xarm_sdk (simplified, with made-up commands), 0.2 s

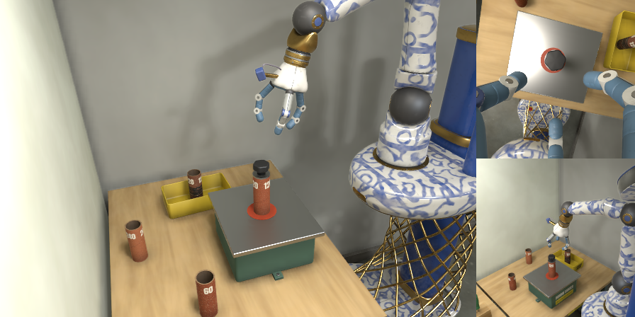R 478 0 1128, 31 0 -95, -35 -93 -11, 71, tips 0 -44 147, 38 21 147, -37 22 147. Base. Camera 878 802 1551, -30 -81 -50, -93 37 -4
arm.set_servo_cartesian([477.6, -0.4, 1128.4, -173.5, -16.7, -22.2])
arm.set_gripper_position(423)
arm.move_thumb(0.0, -43.8, 146.5)
arm.move_index(37.6, 21.2, 146.8)
arm.move_middle(-37.3, 21.8, 147.0)
base.move(0.0, 0.0, 0.0)

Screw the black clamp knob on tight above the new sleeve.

finish()
